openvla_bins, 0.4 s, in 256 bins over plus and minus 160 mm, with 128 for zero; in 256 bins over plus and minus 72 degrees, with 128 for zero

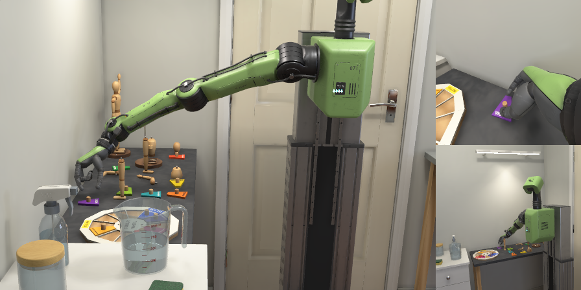R -415 133 1744, 14 94 -32, -97 8 -21, 21, tips 15 21 124, 15 72 126, 6 43 74, -10 40 66. Base. Camera 651, 2 -96 -26

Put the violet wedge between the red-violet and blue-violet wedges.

125 128 132 128 131 129 57 128 128 128 128 128 128 128 128 128 128 128 128 128 128 128
